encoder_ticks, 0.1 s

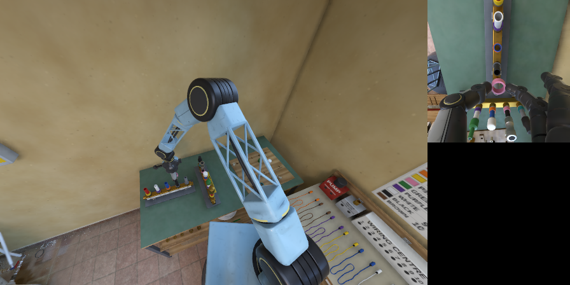R joints -32 50 21 103 -33 32 55, 512 499 244, 4 1 -100, 94 35 4, 26, tips 0 -26 176, 30 95 176, 0 23 178, -30 95 176. Torso joints 732. Base. Head 3 47. Camera 20 208 1103, 68 4 -73, 5 -100 0
1680,2613,2290,3216,1668,2414,2672,26,0,-26,176,30,95,176,0,23,178,-30,95,176,732,0,0,2048,2083,2583

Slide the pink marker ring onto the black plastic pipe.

1664,2639,2278,3209,1656,2388,2674,11,0,-19,174,30,95,176,0,11,174,-30,95,176,732,0,0,2048,2083,2583
